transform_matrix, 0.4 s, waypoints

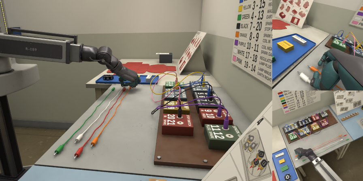R 621 246 10, -8 38 -92, 98 20 0, 6, tips 18 30 104, 18 66 105, 6 36 86, -8 31 78, -18 32 71. Base. Camera 861 -760 314, -19 93 -30, 98 20 -2
matrix: -0.186 0.979 -0.081 0.621 0.903 0.202 0.380 0.246 0.388 -0.002 -0.921 0.010; gripper: 0.006; thumb: 0.018 0.030 0.104; index: 0.018 0.066 0.105; middle: 0.006 0.036 0.086; ring: -0.008 0.031 0.078; little: -0.018 0.032 0.071
base: 0.000 0.000 0.000

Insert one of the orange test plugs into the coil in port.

matrix: -0.184 0.980 -0.078 0.620 0.906 0.200 0.373 0.245 0.381 -0.002 -0.924 -0.008; middle: 0.006 0.037 0.086; ring: -0.008 0.031 0.077
base: -0.001 0.000 0.000
